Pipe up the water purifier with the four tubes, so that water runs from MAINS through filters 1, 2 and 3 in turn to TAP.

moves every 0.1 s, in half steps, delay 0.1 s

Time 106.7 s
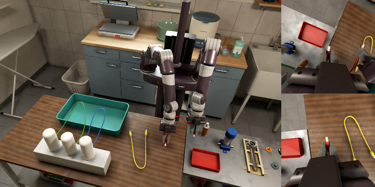C541 R542749429494593464402501519014e534639495 L580733431498595469400501509014e595620489

R450422554503504501500 L445416541501522502500
R449422555503506501500 L447418540503520501500
R449424552501506502500 L455428533503516501500
R449422552501504502500 L464444525
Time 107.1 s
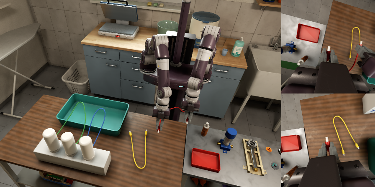C541 R531732440493593465402501522014e528624508 L569715439493595470403500524014e596612503

R449422552501504502500 L478464515500504500500
R453424550500504500500 L491484508
R459432545502504499500
R471446533
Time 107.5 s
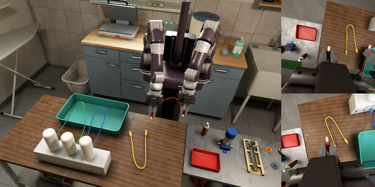C541 R521717450492593464403501524014e523615520 L565709442492595470404500527014e597611506

R481464520
hold
R499496503
hold
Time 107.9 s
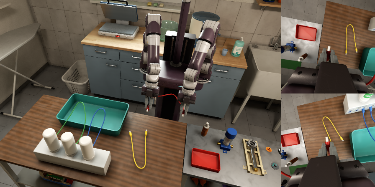C541 R517709455492593465403501525014e521611528 L565709442492595470404500526014e597611506

L501498502
hold
hold
R502498503 L503498501
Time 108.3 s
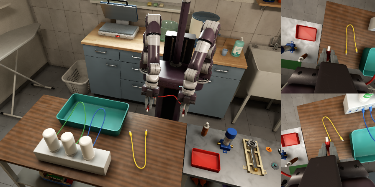C541 R517709455491593465403501525014e521611528 L565709442492595470404500527014e597611506

hold
hold
hold
hold
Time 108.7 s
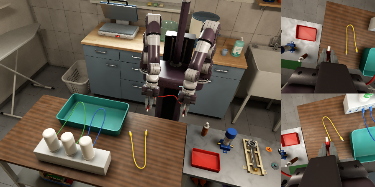C541 R517709455491593465403501525014e522611528 L566709442492595470404500526014e597611506

B500498500
B500493500
B500484500
R495498503500500500500 B500476500
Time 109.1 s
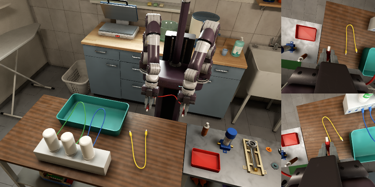C541 R515709455491593465403500525014e518611529 L564709442491595470404500527014e594611507

B500468501
B500461501
B500454501
B500448501
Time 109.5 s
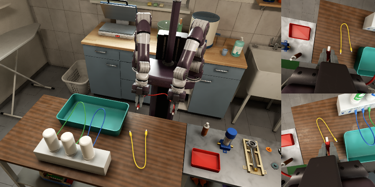C541 R501709459491593465403500525014e507611532 L549709446492595470404500526014e582611510

B501444501
B501440501
B500435501
B500433501
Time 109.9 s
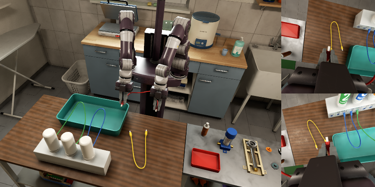C541 R476709465491593465403500525014e483611538 L525709452492595470403500526014e559611516

B500432501
B500431501
B500431501
B501433501
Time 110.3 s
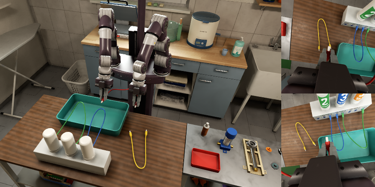C541 R443709474492593465403500525014e446611547 L491709461492595470403500526014e522611526

B501436501
B500439501
B500444501
B500450500
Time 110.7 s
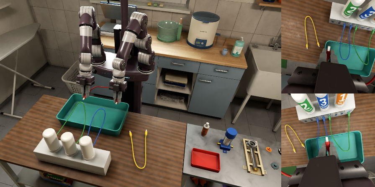C541 R419709479492593465403501524014e426611552 L468709467493595470403500525014e501611531

B500454500
B500461501
B500468501
B500477500
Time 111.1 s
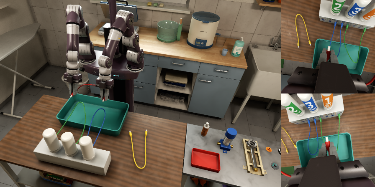C541 R401709484492593465403501524014e406611557 L449709472493595470403500525014e482611536

B500485500
B500493500
hold
hold
